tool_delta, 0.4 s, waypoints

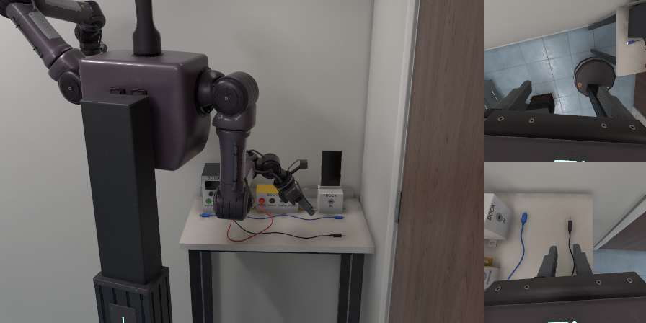R 213 774 1590, 64 77 5, 7 0 -100, 26. L -513 422 1790, 0 100 0, 94 0 -35, 110. Base. Camera 874, -1 35 94, 100 1 0

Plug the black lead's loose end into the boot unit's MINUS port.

R533513570491500511500 L500500500500500500500 B500500500
